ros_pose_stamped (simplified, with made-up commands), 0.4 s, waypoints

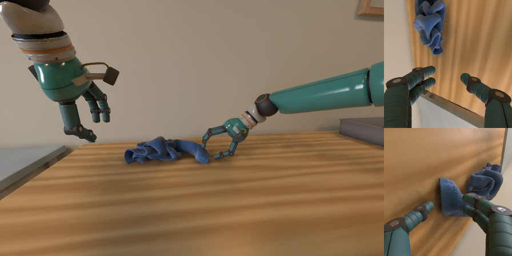R 636 -152 39, 21 68 -71, 18 69 71, 50, tips 0 -34 145, 12 33 146, -12 33 146. L 527 161 176, 47 0 -88, -88 0 -47, 44, tips 0 31 146, 12 -30 147, -12 -30 147. Base. Head -9 17. Camera 200 -14 263, 94 -14 -30, -15 -99 0
right_pose: {position: {x: 0.6364, y: -0.1515, z: 0.0393}, orientation: {x: 0.123, y: 0.916, z: 0.377, w: 0.061}}
right_gripper: {position: 0.0502}
right_thumb: {thumb_x: 0.0000, thumb_y: -0.0343, thumb_z: 0.1454}
right_index: {index_x: 0.0115, index_y: 0.0331, index_z: 0.1465}
right_middle: {middle_x: -0.0115, middle_y: 0.0330, middle_z: 0.1465}
left_pose: {position: {x: 0.5271, y: 0.1609, z: 0.1761}, orientation: {x: -0.685, y: 0.687, z: -0.169, w: 0.171}}
left_gripper: {position: 0.0439}
left_thumb: {thumb_x: 0.0000, thumb_y: 0.0309, thumb_z: 0.1456}
left_index: {index_x: 0.0115, index_y: -0.0301, index_z: 0.1469}
left_middle: {middle_x: -0.0115, middle_y: -0.0301, middle_z: 0.1468}
base: {forward: 0.0000, left: 0.0000, turn_left: 0.000}
head: {pan: -0.148, tilt: 0.302}

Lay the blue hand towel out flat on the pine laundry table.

right_pose: {position: {x: 0.6378, y: -0.1468, z: 0.0465}, orientation: {x: 0.109, y: 0.900, z: 0.417, w: 0.061}}
right_gripper: {position: 0.0649}
right_thumb: {thumb_x: 0.0000, thumb_y: -0.0426, thumb_z: 0.1452}
right_index: {index_x: 0.0115, index_y: 0.0393, index_z: 0.1463}
right_middle: {middle_x: -0.0115, middle_y: 0.0394, middle_z: 0.1464}
left_pose: {position: {x: 0.5271, y: 0.1609, z: 0.1760}, orientation: {x: -0.685, y: 0.687, z: -0.169, w: 0.171}}
left_gripper: {position: 0.0445}
left_thumb: {thumb_x: 0.0000, thumb_y: 0.0316, thumb_z: 0.1455}
left_middle: {middle_x: -0.0115, middle_y: -0.0302, middle_z: 0.1467}
base: {forward: 0.0000, left: 0.0001, turn_left: 0.000}
head: {pan: -0.147, tilt: 0.303}
